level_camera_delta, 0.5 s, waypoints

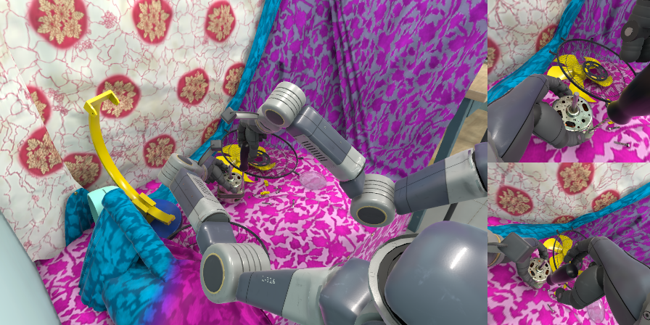R 2 482 713, -14 99 8, -25 -12 96, 46, tips 15 16 124, 24 78 125, 6 78 125, -10 40 66, -21 39 59. L -53 614 754, 62 76 18, 28 0 -96, 68, tips 15 -6 125, 24 -88 126, 7 -89 126, -11 -43 56, -22 -42 51. Camera 675, -1 59 81, 100 2 0

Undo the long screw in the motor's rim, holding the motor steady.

R498500500499500498499t500501500i500500500m500500500r500500500l499500500 L501499499500500500485t502457491i498521498m499523495r501500501l501501501
